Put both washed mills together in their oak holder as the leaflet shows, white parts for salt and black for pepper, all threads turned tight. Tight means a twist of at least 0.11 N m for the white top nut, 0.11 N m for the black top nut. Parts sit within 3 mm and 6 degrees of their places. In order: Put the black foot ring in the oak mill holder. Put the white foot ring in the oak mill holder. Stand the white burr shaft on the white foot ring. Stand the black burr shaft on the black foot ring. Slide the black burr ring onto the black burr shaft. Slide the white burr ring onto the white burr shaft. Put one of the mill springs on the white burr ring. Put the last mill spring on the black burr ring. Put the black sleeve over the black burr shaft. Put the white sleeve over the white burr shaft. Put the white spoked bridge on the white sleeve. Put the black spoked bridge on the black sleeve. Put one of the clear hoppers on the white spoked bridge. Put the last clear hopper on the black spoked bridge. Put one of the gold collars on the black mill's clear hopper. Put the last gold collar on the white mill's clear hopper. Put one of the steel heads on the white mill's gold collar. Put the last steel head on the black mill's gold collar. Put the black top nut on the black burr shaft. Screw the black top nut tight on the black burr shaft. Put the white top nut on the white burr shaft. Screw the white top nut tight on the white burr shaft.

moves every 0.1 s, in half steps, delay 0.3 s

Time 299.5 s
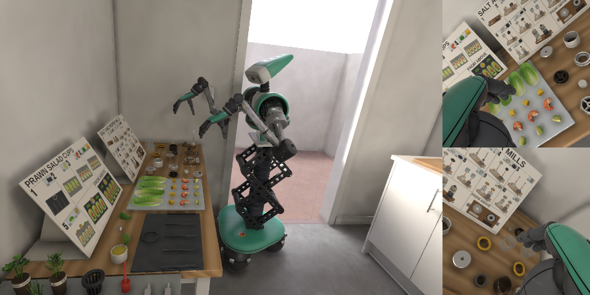C519 R446573620501600500400501491096t515488623i521606624m504606625r487607622l472604602e506586666 L496581530501600500600499509096t515512623i521394624m504394625r487393622l472396602e583585515

hold
B501501502
B502502509
B505504518
B507506527
B509509536
B511511545
B514513552
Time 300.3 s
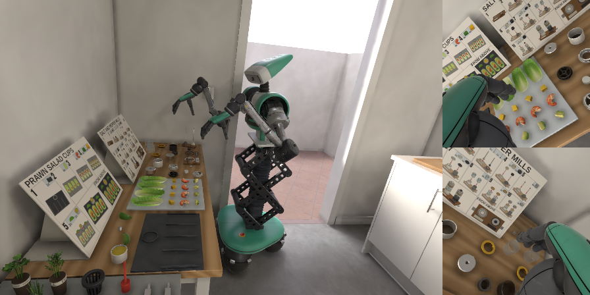C519 R446573612501600500401501487096t515488623i521606624m504606625r487607622l472604602e503586661 L500580525501600500599499514096t515512623i521394624m504394625r487393622l472396602e587585514

B515514559
B516516566
B518518571
B519519575
B519520579
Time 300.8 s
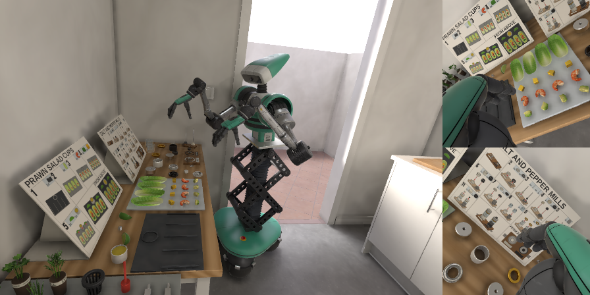C519 R446573582501600500405501469096t515488623i521606624m504606625r487607622l472604602e495586643 L515581505501600501595499531096t515512623i521394624m504394625r487393622l472396602e600585511

B520520582
B521521583
B521521583
B520521582
B520520581
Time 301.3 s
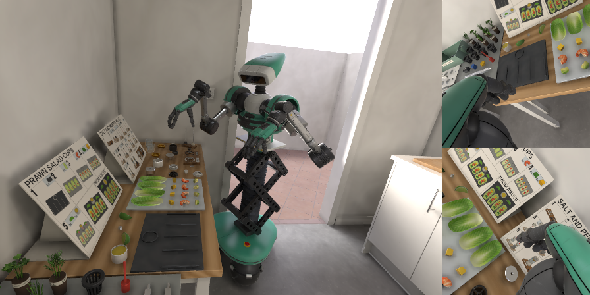C519 R460573529501600501419501441096t515488623i521606624m504606625r487607622l472604602e488586599 L550581478500600501580499559096t515512623i521394624m504394625r487393622l472396602e632585510

B519519578
B518518574
B517517569
B516516563
B514514556
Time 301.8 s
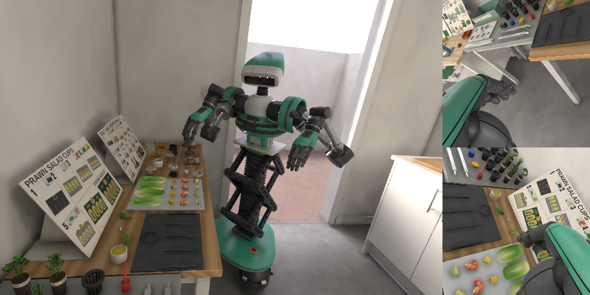C519 R485573490500600501438501422096t515488623i521606624m504606625r487607622l472604602e491586569 L585581464500600501562499579096t515512623i521394624m504394625r487393622l472396602e652585517

B513512549
B511510541
B509508533
B506505524
B504503515
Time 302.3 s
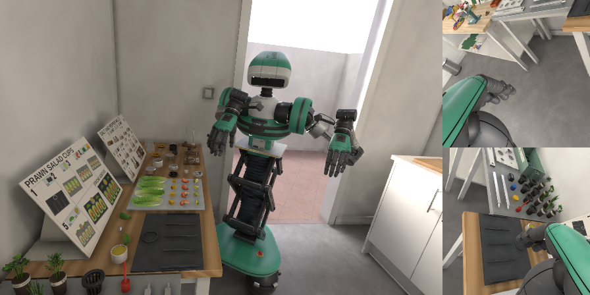C519 R513573463500600501457501410096t515488623i521606624m504606625r487607622l472604602e503586538 L616581461500600501543499590096t515512623i521394624m504394625r487393622l472396602e672585528

hold
hold
hold
Rm500498500
Ri498500500m500481499r500489501l500498501
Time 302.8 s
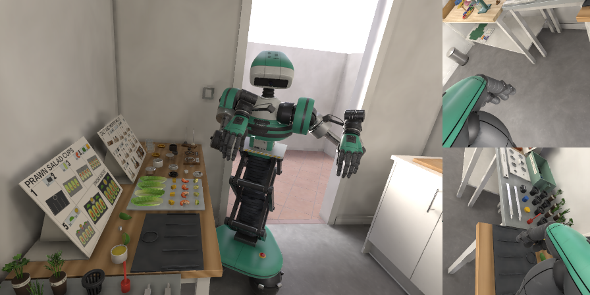C519 R520573458500600501462501408096t515488623i521606624m504606625r487607622l472604602e506586533 L623581461500600501538499592096t515512623i521394624m504394625r487393622l472396602e676585531

Ri496500500m500456485r500458494l502476507
Ri495500500m502445462r502437467l506446496
Rm502459456r503449447l507439468
Ri498500500m502482469r502476456l505461455
Rl501489465
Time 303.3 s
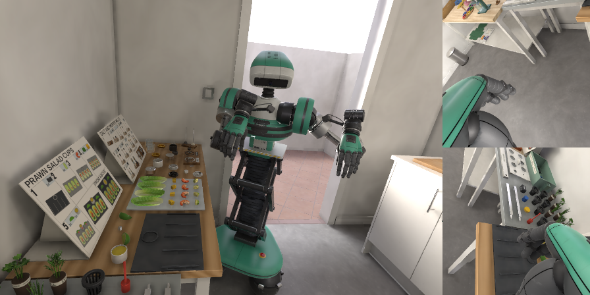C519 R520573458500600501462501408081t515488623i517606624m504562610r488563614l474577609e506586533 L623581461500600501538499592096t515512623i521394624m504394625r487393622l472396602e676585531

Rm500499493r500500496l500501483
Rr500500498
Rr500501496l501500497e491496498
Rr500500498e476492499
R499498502t500501500i500499500r500501498e464488498
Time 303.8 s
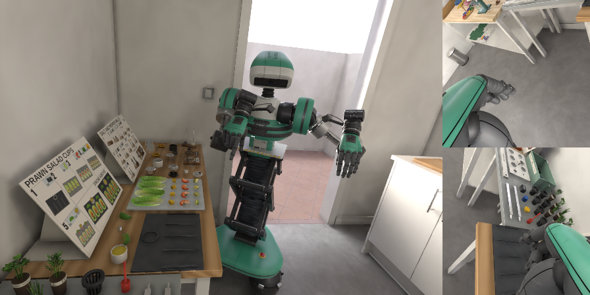C519 R520573458500600501462501408072t515488623i516605624m506544576r490539570l478539562e506586533 L623581461500600501538499592096t515512623i521394624m504394625r487393622l472396602e676585531

R492486507t500506502i500494502e418462499
R474476518t500512501i500489501e398450503
R447474537t500515501i500485501r500500499e389454521
R425482556501502498500i500488500e386466542
R413488569501504498500t500501500i500499500e388474558
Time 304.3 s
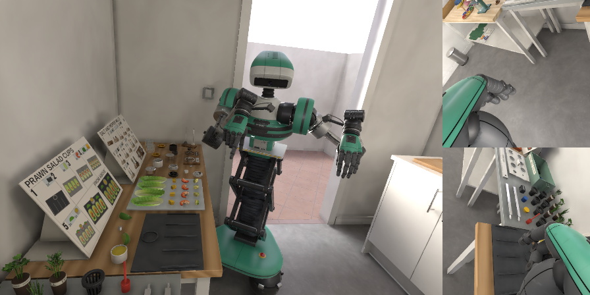C519 R518570460499600500461500408063t515493625i516599626m506544575r490540567l479539560e491579533 L623581461500600501538499592096t515512623i521394624m504394625r487393622l472396602e675585531

R411494575501506498500t500514500i500486500m500500498r500500498l500500498e401484568
R414500578501508498500t500504500i500498500m500500499r500500499l500500499e413492575
R417504580501510498500t500513500i500489500m500500499r500500499e415488586
R419506581502512501500t500496500i500505500m500500501r500500501l500500501e419480597
R419508584502512501500e433488602
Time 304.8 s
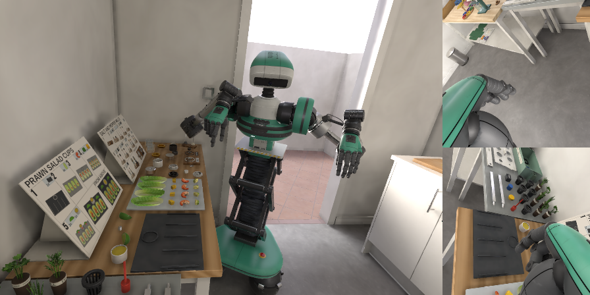C519 R496568477500600500457500410038t515511625i516582626m506544573r490540565l479539559e463574548 L623581461500600501538499592096t515512623i521394624m504394625r487393622l472396602e675585531

R422510587501512498500e448500606
R424516588501512498500
R425516586501512498500
R427518587503512500500
R439516577502510501500
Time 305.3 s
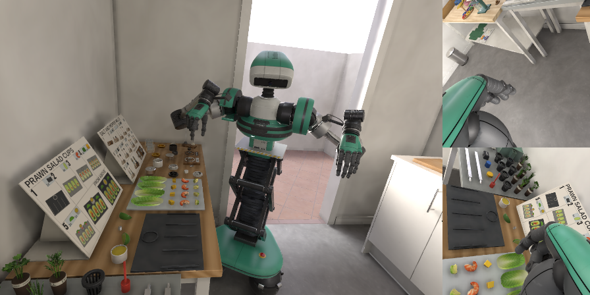C519 R475571499500600500448500415043t515507625i515586626m506544574r490540566l478539559e447572576 L623581461500600501538499592096t515512623i521394624m504394625r487393622l472396602e675586531

R454512561502508501500
R463510549502506501500e503476585
R465510546500506500500e517522558
R454516561500508500500e536582542
R438522579500510500500e551598551
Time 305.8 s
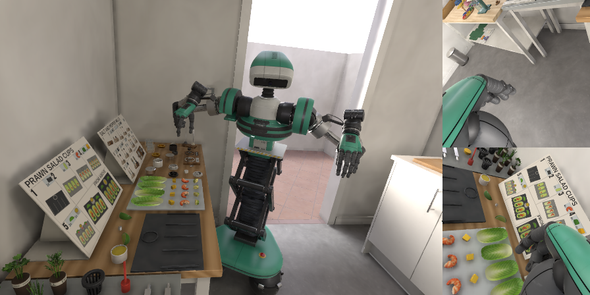C519 R460575518500600500441500419044t515507625i515587626m506544574r490540566l478539559e443565607 L623581461500600501538499592096t515512623i521394624m504394625r487393622l472396602e675585531

R430526590503512500500e560584563 L499498502
R429528591503514500500e565574554
R430528593502514501500e569570545
R431530591503514502500
R433530589503512502500
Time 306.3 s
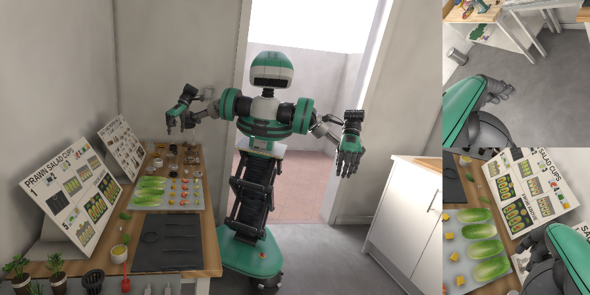C519 R447579536501600499435500424044t515507625i515587626m506544574r490540566l478539559e453583618 L623580461500600501538499592096t515512623i521394624m504394625r487393622l472396602e675585531

R433532589502512501500
R433532589503512500500
R433532589503514500500e548518526
R435534589502514501500e544508531
R437534590500512500500e538506529
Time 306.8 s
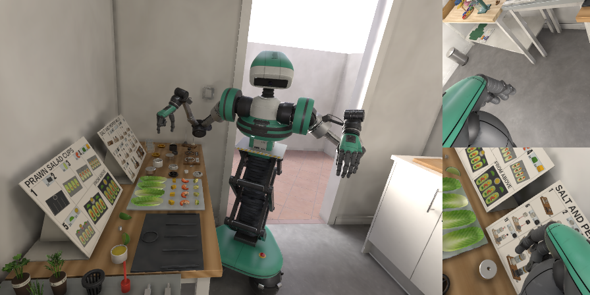C519 R427588562500600500426500433044t515507625i515587626m506544574r490540566l478539559e474600630 L623581461500600501538499592096t515512623i521394624m504394625r487393622l472396602e675585531

R437534590500512500500e531506518
R437534590502512501500
R439536591502512501500
R441536591502512501500
R441536591500512500500
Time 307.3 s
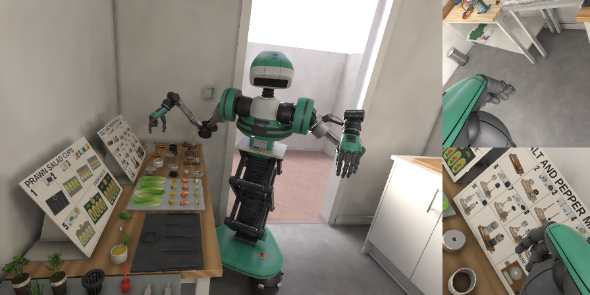C519 R410596586500600500419500442044t515507625i515587626m506544574r490540566l478539559e483601636 L623580461500600501538499592096t515512623i521394624m504394625r487393622l472396602e675585531

R443536592500512500500
R444538591502512501500
R444540591502512501500
R444542591502512501500
R445544589502514501500
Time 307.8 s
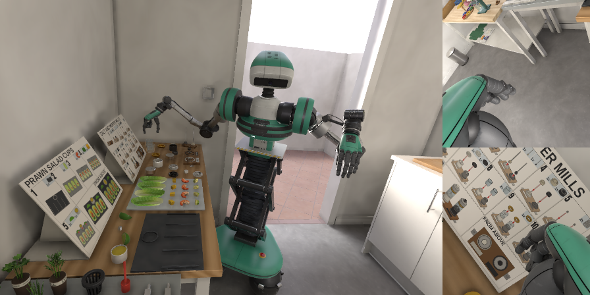C519 R394606611501600500413500451044t515507625i515587626m506544574r490540566l478539559e484601638 L623581461500600501538499592096t515512623i521394624m504394625r487393622l472396602e675585531

R445546586500512503500
R443552585500510503500
R441558578502510501500
R439564567502508501500
R434572541502506501500
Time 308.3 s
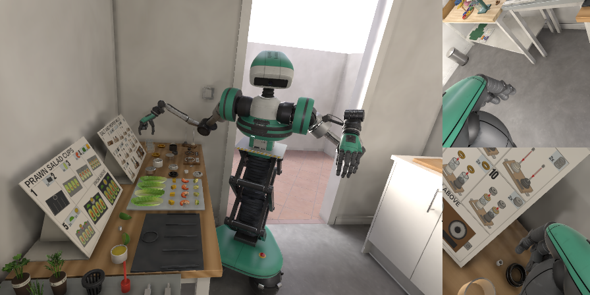C519 R380618635500600499408500460044t515507625i515587626m506544574r490540566l478539559e479596639 L623581461500600501538499592096t515512623i521394624m504394625r487393622l472396602e675585531

R430576513502504501500
R443562489
R461542475502502501500
R478522479
hold
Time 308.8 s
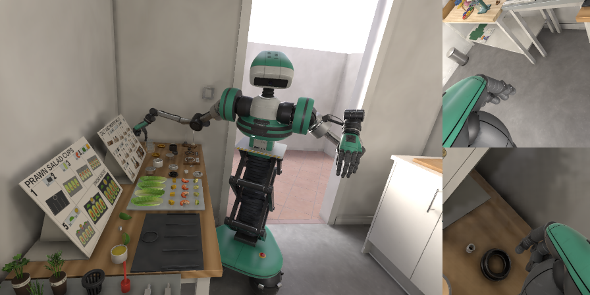C519 R363636644501600500407501464044t515507625i515587626m506544574r490540566l478539559e465588633 L622581461500600501538499592096t515512623i521394624m504394625r487393622l472396602e675585531

hold
hold
hold
hold
R500500497
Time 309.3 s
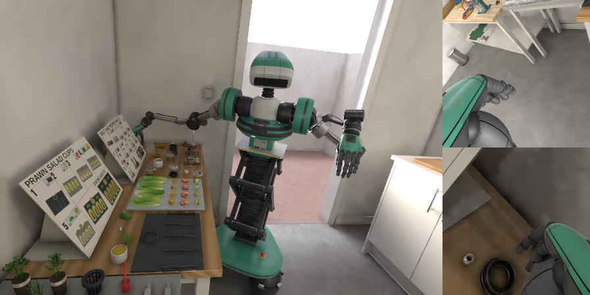C519 R361639642500600500406500465044t515507625i515587626m506544574r490540566l478539559e463587631 L623581461500600501538499592096t515512623i521394624m504394625r487393622l472396602e675585531

hold
R500498497
hold
hold
hold
R501502498t500498500i500503500
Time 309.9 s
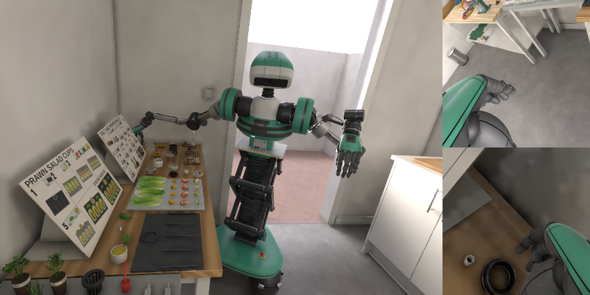C519 R360639641500600500406500465044t515507625i515587626m506544574r490540566l478539559e463587631 L623581461500600501538499592096t515512623i521394624m504394625r487393622l472396602e675585531

R502504497
R504506495
R504508495
R502508497
R501508498
R500510500
R500512500
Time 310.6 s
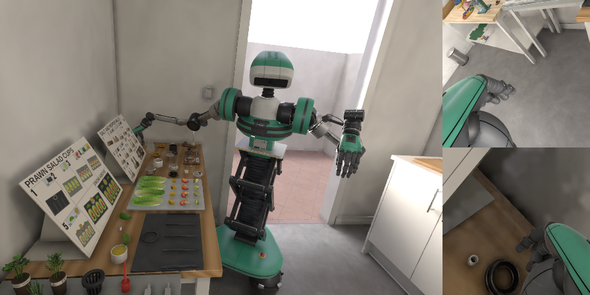C519 R361640640500600500406500465047t515505625i515589626m506544574r490540566l478539559e463589631 L623581461500600501538499592096t515512623i521394624m504394625r487393622l472396602e675585531

R500510500
R500508500
R500506500
R500506500
R500506500
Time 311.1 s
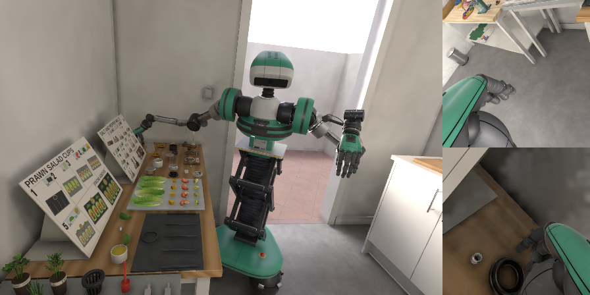C519 R361643640500600500406500465047t515505625i515589626m506544574r490540566l478539559e463589630 L623581461500600501538499592096t515512623i521394624m504394625r487393622l472396602e675585531

R500504500
R500504500
R500506500
R500500500t500503500i500496500
Rt500512500i500488500m500500497r500500497l501500498
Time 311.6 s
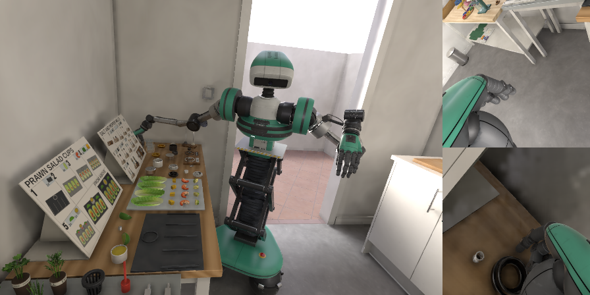C519 R361645640500600500406500465047t515505625i515589626m506544574r490540566l478539559e463589630 L623581461500600501538499592096t515512623i521394624m504394625r487393622l472396602e675585531

Rt501520499i501480499
Rt501519498i501481498m500500497r500500497l501500497
Rt501521496i502480496m500500497r500500497l501500497
Rt501521496i502479496m501500497r500500497
R501500498t500516497i501484497m501500497r500500497l500500498
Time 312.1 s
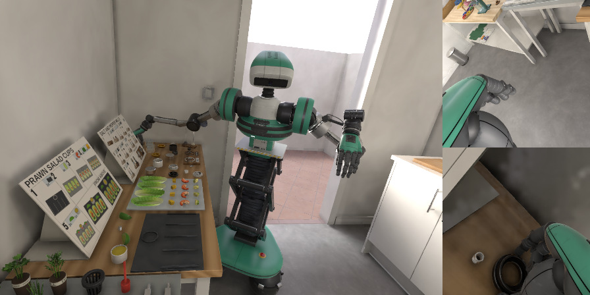C519 R361644640500600500406500465033t515514625i515579626m506544572r490540564l479539558e463589630 L623581461500600501538499592096t515512623i521394624m504394625r487393622l472396602e675585531

R501496498t500506499i500493499m500500497r500500497l500500498
R500492500t500499500i499500500m500500497l500500498
R500490500m500500499r500502499l500501500
Rm500500502r500501502l500501502
Ri501500500m500500505r500501504l500500503
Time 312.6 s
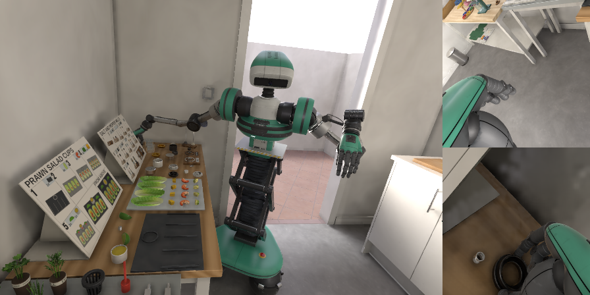C519 R361644640500600500406500465031t515515624i515578625m506544567r490540559l479539554e463589630 L623581461500600501538499592096t515512623i521394624m504394625r487393622l472396602e675585531

Rr500500504l500499503
Rt500501500i500499500m500500504r500500503l500499503
Rt500498500i500502500m500500504
R499500502t500492500i500508500r500500502l500500502
Rt500490500i500510500r500500502
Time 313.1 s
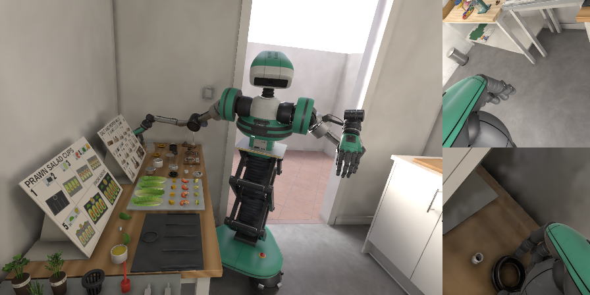C519 R361643640500600500406500465032t515514624i515579625m506544571r490541563l478539557e464589630 L623581461500600501538499592096t515512623i521394624m504394625r487393622l472396602e675585531

R499498502
Rl501500501
hold
Rt500501500i500499500
Rt500507500i500494500
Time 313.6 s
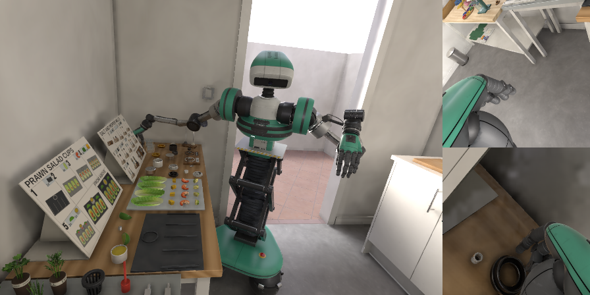C519 R361643640500600500406500465045t515506625i515588626m506544574r490541565l478539559e463589630 L623581461500600501538499592096t515512623i521394624m504394625r487393622l472396602e675585531

Rt500512500i500488500
Rt500511500i500488500
Rt500510500i500494500
Rt500503500i500496500m500500499l500500499
Rt500506499i501492499m500500497r500500497l500500498
Rt501507499i501490499l501500497
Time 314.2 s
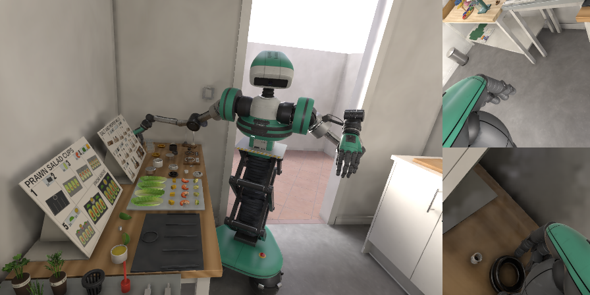C519 R361643640500600500406500465030t515515625i515577626m506544574r490541566l479539560e463589630 L623581461500600501538499592096t515512623i521394624m504394625r487393622l472396602e675585531

Rt501510498i501488498m500500497
R500484500t501511498m500500497r500500497l501500497
R500460500m500500497
R504446501t500511499m500500497r499500497l500500498
R513442500m500500497r499500497l500500498
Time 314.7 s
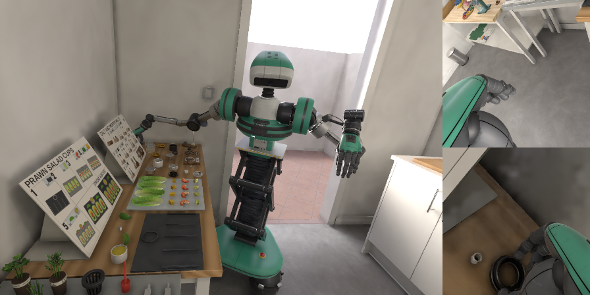C519 R361643640500600500406500465028t515517624i515575625m506544571r491541563l479539557e463589630 L623581461500600501538499592096t515512623i521394624m504394625r487393622l472396602e675585531

R539450495500494500500
R570458490500486500500m500500497r500501497l500501498
R594472488498478499500
R605480487498472499500
R608488486498468499500m500501498r500501499l500501499
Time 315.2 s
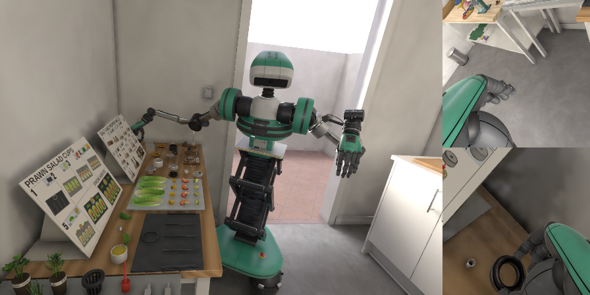C519 R365630639500600500407500464028t515517624i515575625m507544567r490540559l479539554e468590634 L623581461500600501538499592096t515512623i521394624m504394625r487393622l472396602e676585531

R609492485500466497500
R609496485500466497500
R611500486498468496500r500501499l500501499
R611502486497468498500
R609504485498466499500
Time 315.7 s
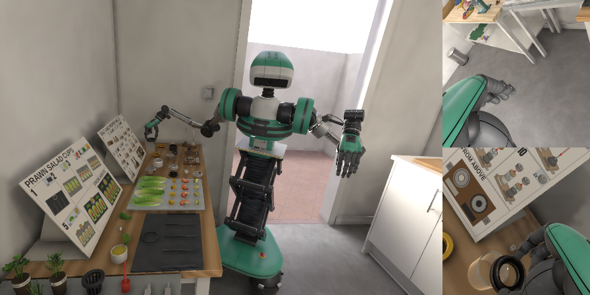C519 R395625636499600501420500439028t515517624i515575625m507545563r490542557l478541552e493602640 L623581461500600501538499592096t515512623i521394624m504394625r487393622l472396602e676585531

R609506485500466497500
R609508485498466496500
R608512486497466498500
R608516486498468499500
R606522485498470499500
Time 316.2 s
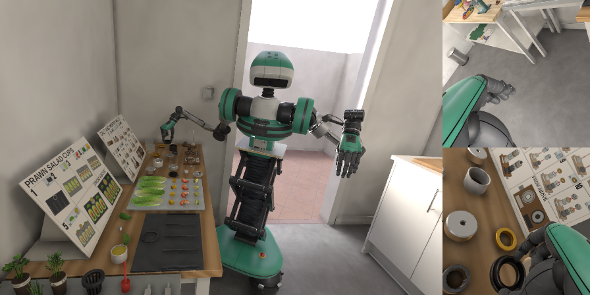C519 R424626632500600501442501419028t515517624i515575625m507545563r490542556l478542551e515606641 L623581461500600501538499592096t515512623i521394624m504394625r487393622l472396602e676585531

R601528486498474499500e579500472
R578534489498482499500
R552536491
R526526495
hold
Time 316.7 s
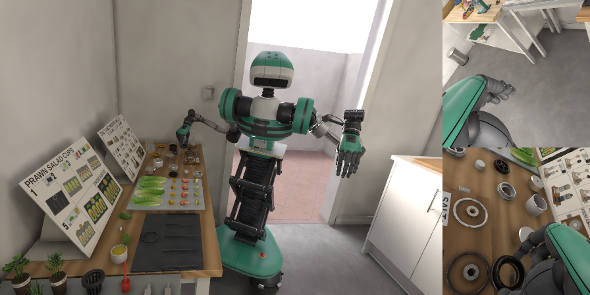C519 R452631628499600501464500407028t515517624i515575625m507545563r490542556l478542551e536606635 L623581461500600501538499592096t515512623i521394624m504394625r487393622l472396602e676585531

R500502500500498497500
hold
hold
R504508501
R509516502
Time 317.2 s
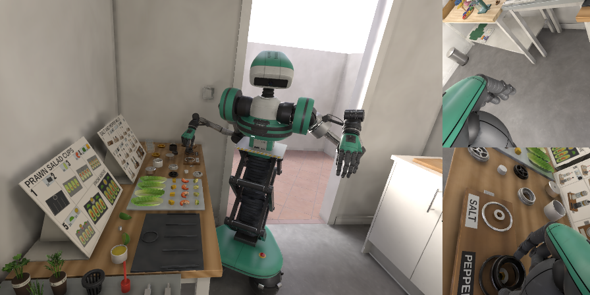C519 R456635628500600500467501406028t515517624i515575625m507545563r490542556l478542551e539606633 L623581461500600501538499592096t515512623i521394624m504394625r487393622l472396602e675585531

R507518500
R503514500
hold
hold
hold
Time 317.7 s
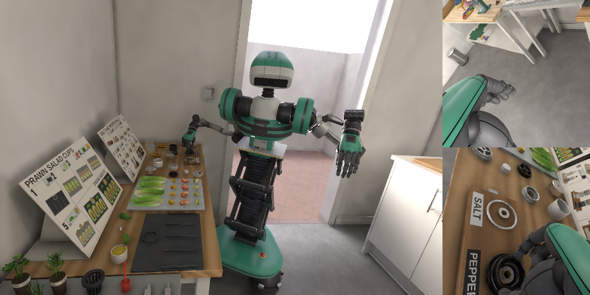C519 R458638628501600500467500406028t515517624i515575625m507545563r490542556l478542551e541606632 L623581461500600501538499592096t515512623i521394624m504394625r487393622l472396602e675585531

Rt501505499i501495499
R500498500t501500500i500499500
Rt500499500i500501500
R499498502t500499500i500502500
R499496502t499498500i500502500
R497492500t500497500i500503500
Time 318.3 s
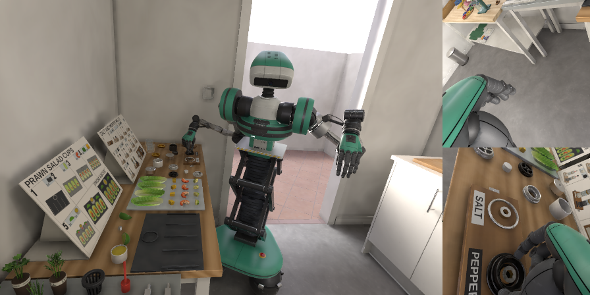C519 R458639628501600500467501406031t516515624i515576625m507545563r490542556l478542551e541606632 L623581461500600501538499592096t515512623i521394624m504394625r487393622l472396602e675585531

R492484501t500496500i500504500m500499504r500500503l500499503
R480474503m500498507r500499504
R460460500t500499500m500498507r500497504l501498506
R442448494i500501500m500500506r500498505l500499503
R435442476m500501504r500500504l500500503
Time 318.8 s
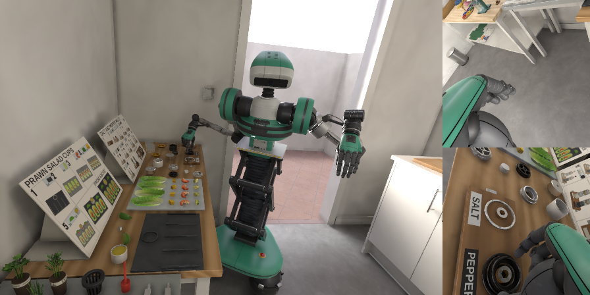C519 R456635628501600500467501406036t515512624i515581625m507543567r490542558l478541553e538606634 L623581461500600501538499592096t515512623i521394624m504394625r487393622l472396602e675585531

R443446462m500501503r500500504l500500502e442486537
R460468460e464484528
R480490470m500500501r500500502
R492500484l501500501
R496502495499500502500
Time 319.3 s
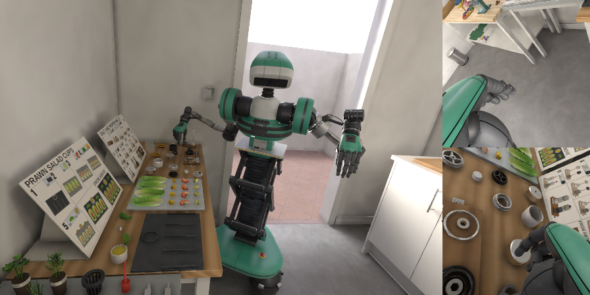C519 R442623623501600501467501406037t515511624i515582625m507544573r490540564l478540557e525604641 L622581461500600501538499592096t515512623i521394624m504394625r487393622l472396602e675585531

hold
R500500500l500499501
hold
B505503500
B514508500
B524514500
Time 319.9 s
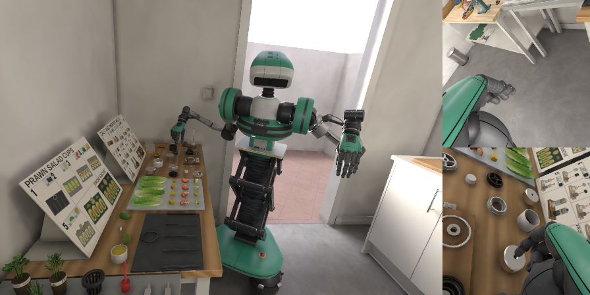C519 R440623619500600500467500406037t515511624i515582625m507543574r490540566l479539559e522604643 L623581461500600501538499592096t515512623i521394624m504394625r487393622l472396602e675585531

B532519500
B539522500
B543524500
B543525500
B541524500
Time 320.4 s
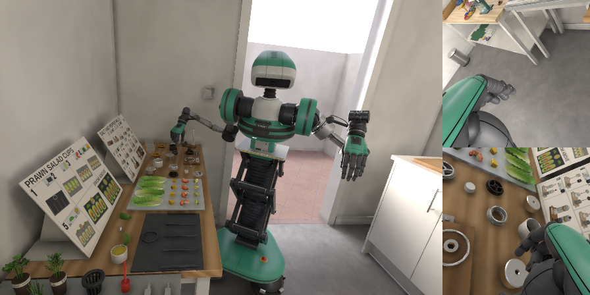C519 R442623607500600500467500406037t515511624i515582625m507543574r490540566l479539559e524604627 L624580448500600501538499592096t515512623i521394624m504394625r487393622l472396602e678585516

B538522500
B532518500
B523514500
B514508500
hold
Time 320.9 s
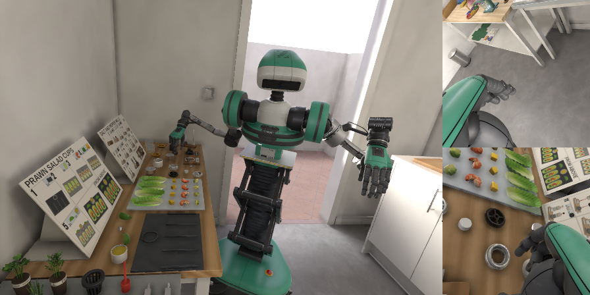C519 R445623581500600500467500406037t515511624i515582625m506543574r490540566l479539559e527604603 L628581423500600501538499592096t515512623i521394624m504394625r487393622l472396602e681585492

hold
hold
hold
hold
hold
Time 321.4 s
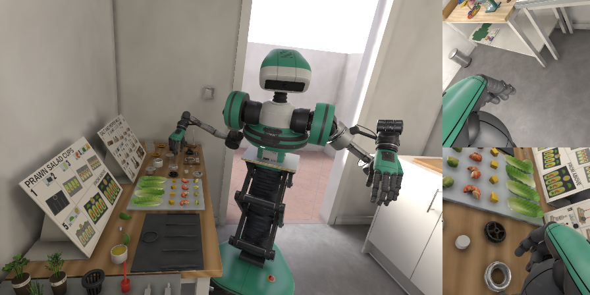C519 R446623576500600500467500406037t515511624i515582625m506543574r490540566l479539559e528604599 L628580418500600501538499592096t515512623i521394624m504394625r487393622l472396602e681585488

hold
hold
R493506500500498500500t500495500i500505500
R485516494500496500500
R474542491500492500500
